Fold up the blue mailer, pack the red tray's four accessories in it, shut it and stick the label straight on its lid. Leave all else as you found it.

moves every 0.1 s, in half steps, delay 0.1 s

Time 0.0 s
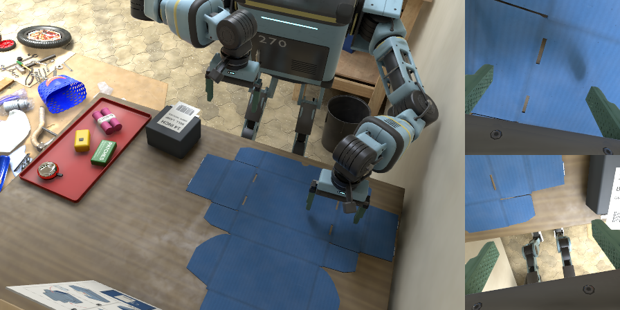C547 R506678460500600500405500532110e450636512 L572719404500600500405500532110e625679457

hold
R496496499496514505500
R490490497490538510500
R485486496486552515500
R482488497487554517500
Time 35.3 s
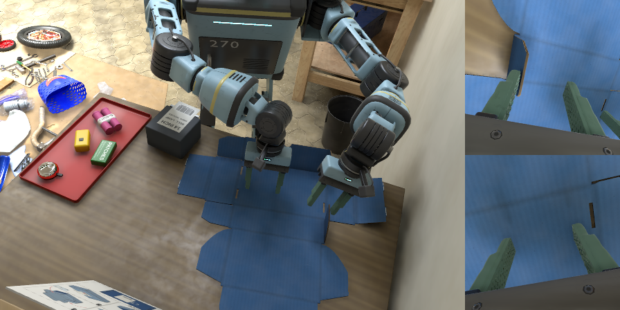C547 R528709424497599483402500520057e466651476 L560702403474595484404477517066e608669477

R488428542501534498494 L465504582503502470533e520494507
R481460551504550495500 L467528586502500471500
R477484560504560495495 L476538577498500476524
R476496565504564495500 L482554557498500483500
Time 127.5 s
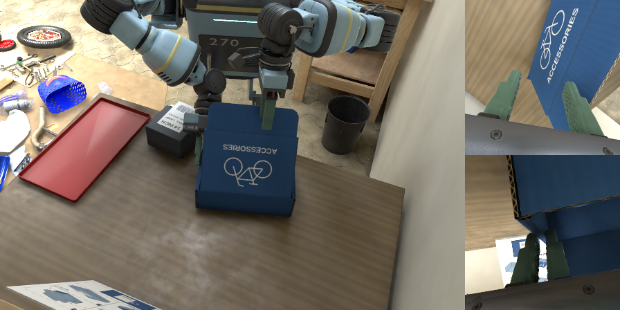C547 R487706430493560420600501492010e430627483 L518661426497596473505527596053e586629476

L467504530496508495500
L491512536497504498500
L502518534494500501500
L502526534493500502500
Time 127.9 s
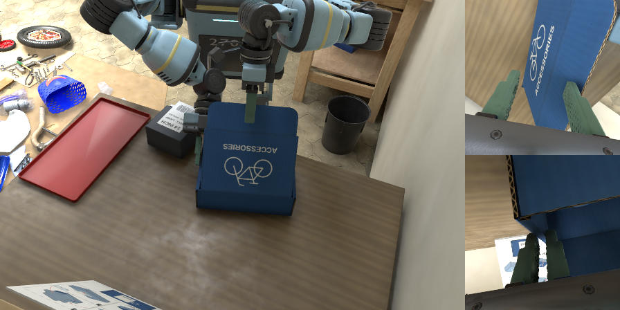C547 R488705430494559420600501493010e430627483 L516664433497595469507531595052e586629477

L500536530493500502500
L500546523493500500500
L499552512496500499500
L500554497
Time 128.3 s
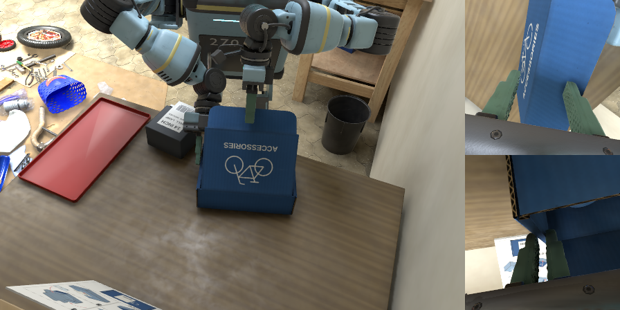C547 R488705430494560420600501493010e430627483 L516672437497593464507536593052e590633476

L498550486
L497544478506500499500e496518495
L498538473511500498500
L497532470516500499500
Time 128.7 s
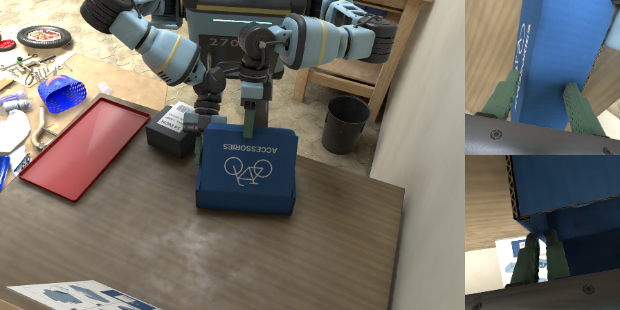C547 R487706430493560420600501492010e430627483 L515681433498595470508530595053e589637475

L499528472517500501500
L498526473516500499500
L499520479510500500480
L500512487
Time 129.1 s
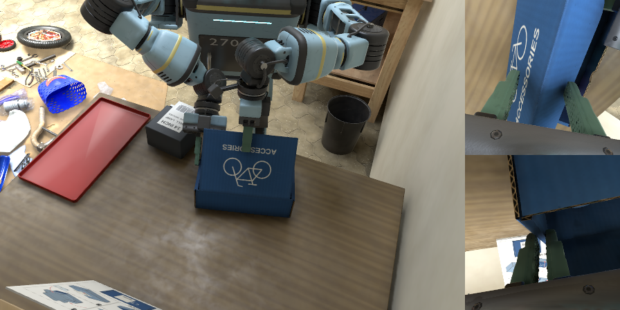C547 R487706430492560420600501491010e430627483 L515685429498598480509520598053e585641473

L500506493500498500500
hold
L500502500500500500496
hold
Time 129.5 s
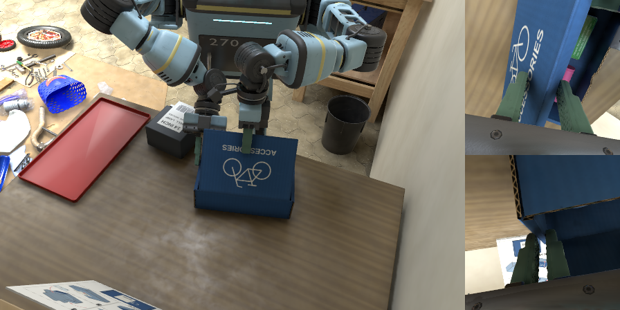C547 R487706430492560420600501491010e430627483 L515685428498598480508520598034e584641473

hold
hold
R503500500500500497516 L498502499500498500490
L498502499500498500490
L499504502502500501507
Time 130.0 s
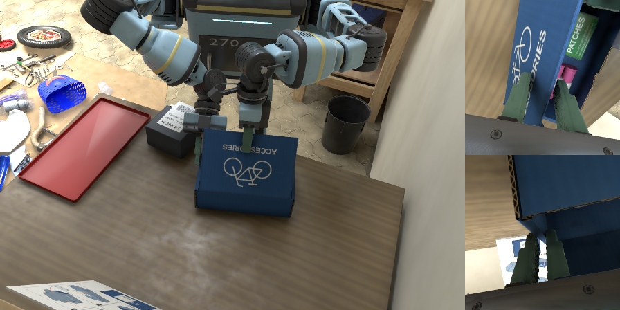C547 R488706430493560420600501492026e430627483 L515685428498598479508521597026e584641473

hold
hold
L501504498500500500497
hold
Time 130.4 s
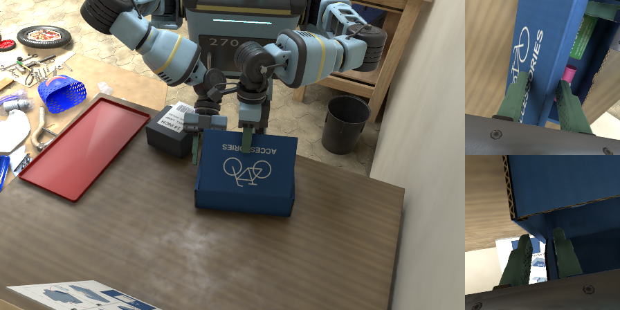C547 R488706430493560420600500491026e430627483 L515685428498598480508521598033e584641473

L500502497500500500490
hold
L500502500502498501507
hold
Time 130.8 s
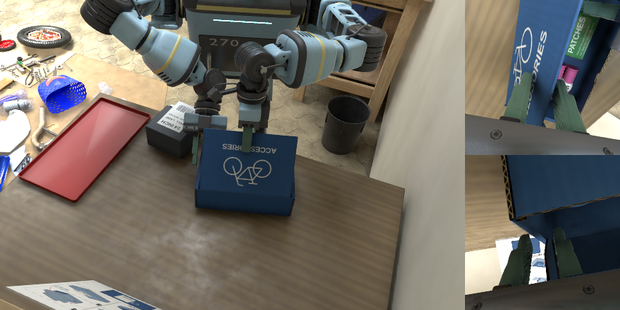C547 R488706430493560420600500491026e430627483 L515685428498598479508521597025e584641473

hold
L500500500500500500500
hold
L500502497
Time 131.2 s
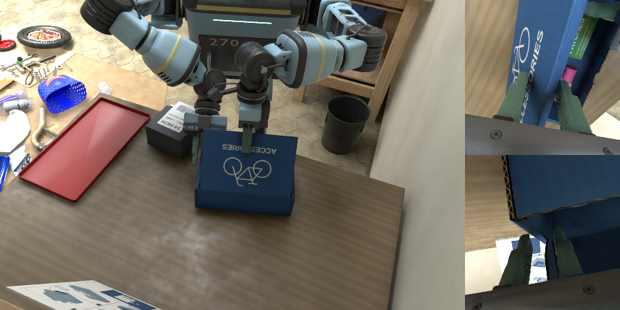C547 R487706430493560420600500491026e430627483 L515685428498598480508520598034e584641473

R501496508503500500500 L499504494
R503486542513500500500 L501506496501500498500
R498476572520500500500
R477476570518502499500e452482524
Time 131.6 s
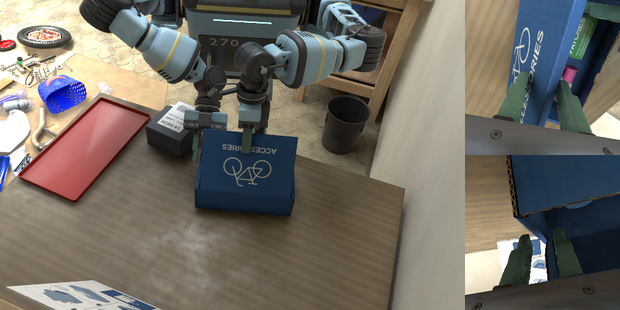C547 R488703439494566425600500492026e427624485 L515685428498598480508520598033e584641473

R452480549513504500500e435498526 L500506500497500500500
R435486529507506500500e425508529 L501512506489500502500
R434490517505506504500e429520527 L502520511479500501500
R458494518507500510500 L504528518469500501500
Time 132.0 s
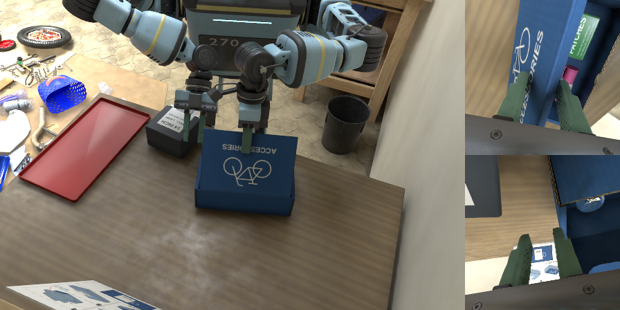C547 R477699446491571430599501488026e412625491 L515686429497597474508526596034e587641473

R484496521508494516500 L504536521462500501500
R501496521508494516500 L504542521458500503500
R504500521508494516503 L504544521456500502500
R505500519508494516500 L502546517458500503500
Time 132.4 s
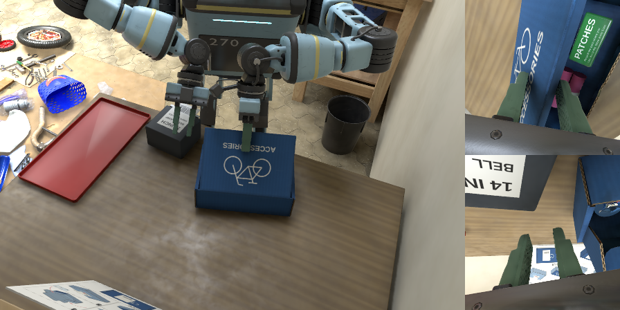C547 R474698451486573434599512492027e413623492 L515693434495584447507554584034e594643474

R505498519508494516500 L503544512462500504503
R507498520508494516500e520500490 L503536510473500502500
R507498523509494517500e512508487 L501524508493500500509
R507500530511492521500 L503516510522500497500
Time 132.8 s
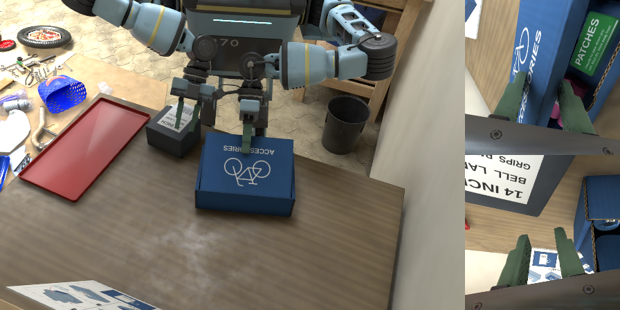C547 R475698457479576438596526499029e418622490 L516701437494570429506572569048e594648473

R509498537513488525503 L502508511544498496507e502490501
R512496547517486533500 L502502514552498497500e494486501
R514496558521484541500 L501500516552500497519
R517494563523480545500 L502506524554500496500
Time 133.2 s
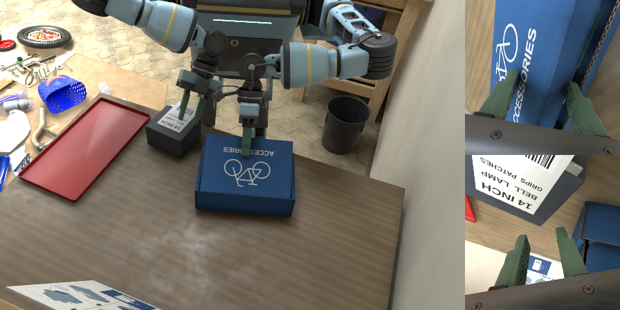C547 R478697467466576445586548514032e430618488 L516702440497590457507543590070e594646474

R517494566525480547503 L501510528552500497510
R516496568526480548500e595486494 L501518526544500498500
R516496565525482547500e597492498 L499522517532500497500
R516494565525482547500e594498502 L500520510524500498500
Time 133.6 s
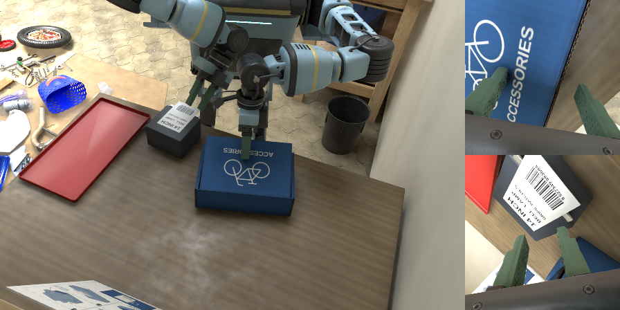C547 R481696480449572452564568535035e451615486 L516704445499599486508514599080e591649472

R514494564524482544500 L500520507518502499500
R513494555519484537500 L500520503514500498500
R511498541515488529503 L500520503511500498500
R506500522508494516500 L502514501
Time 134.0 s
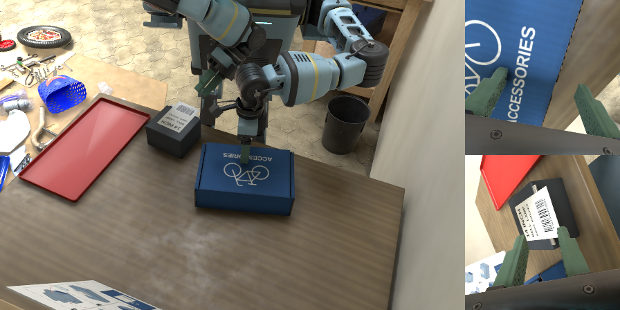C547 R485695494434561456535577553037e468617487 L516707446500600499508501600080e589652472

hold
hold
R495502496 L500500500
R479516491501500498500 L502478501
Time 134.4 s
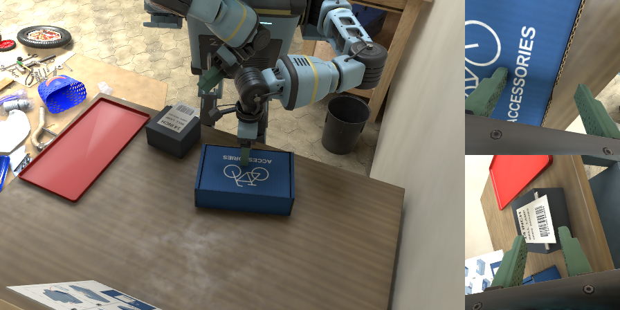C547 R485695495432559456531577556038e469617487 L516708446500600500509500600080e589652472

R461532485 L507454498500500500503
R456542472 L530444480e518466506
R462544464 L559452459497500500506
R474540465 L578468447494500501500
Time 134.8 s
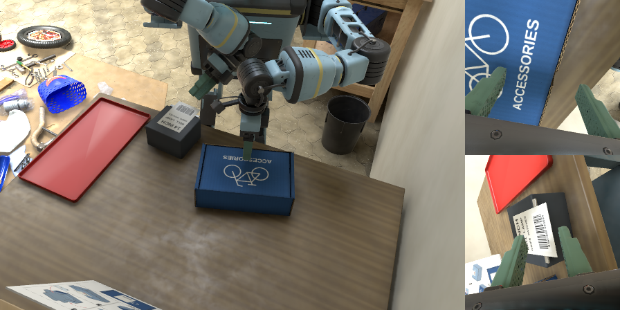C547 R476703489433560456532577556038e462621484 L523697441499600499509501600086e593647473

R483526472500500500492 L588486444496500499503
R493500487 L588490444496500499500
R500478497500500500488 L586490443494500501503e548498516
R502476501 L586490443493500500500e542492517
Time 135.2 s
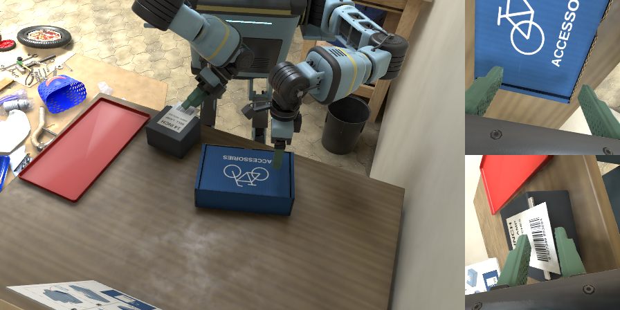C547 R474704486433560457532577556019e459622483 L542695429499600495509505599092e604647476

R500484500500500500490 L586490443493498500504
R498488499 L588492441
R498492499 L581496446497500500500
L550496468
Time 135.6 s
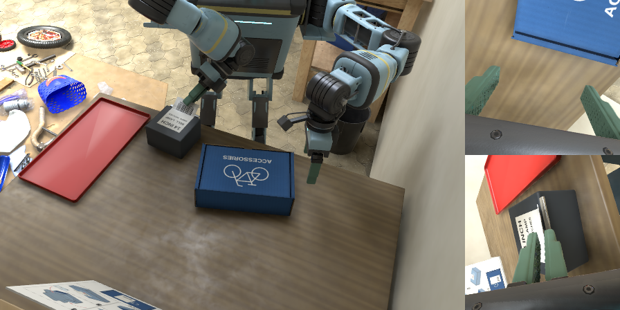C547 R474702486433560457532576556008e458620484 L559693417499600492508508599096e611647479

R500498500
L500498500498500499500
R500500500500500500493
hold
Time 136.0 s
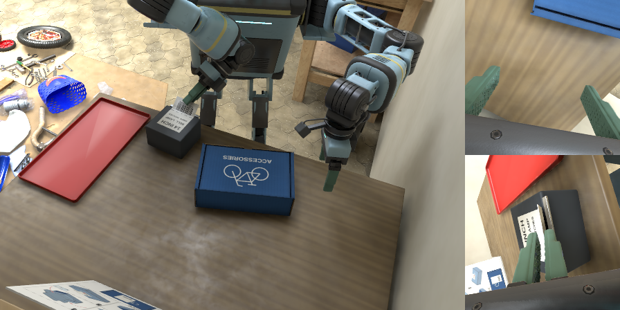C547 R474701486433560457532576556000e458619484 L563693415499600491508509599096e611647479

hold
hold
hold
hold
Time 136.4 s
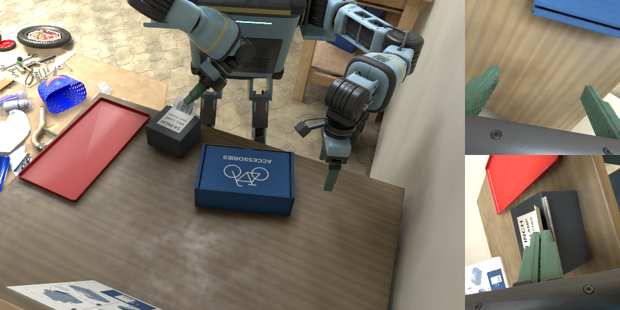C547 R474701486432560457532576556000e458619484 L563693415499600491508509599096e611647479

R498482496 L526498479497502500503
R499460494 L553494460497502500504
R499448494 L557494461497502500500
R500440500 L545496471497500500500
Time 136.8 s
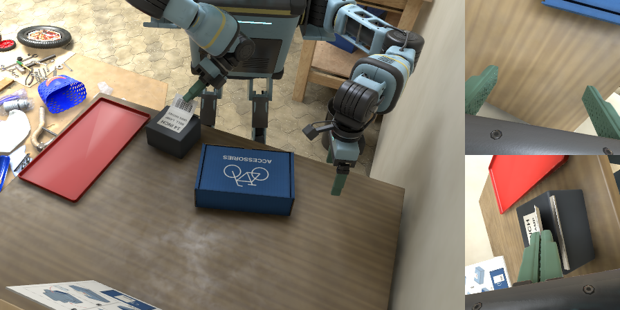C547 R474694485433560457532576556000e454615486 L572692408499599489510511599100e612647479

R501426506e473450532 L525498484
R508420503e478448536 L506498495498500499500
R523434477503494500500
R537458448506488499500
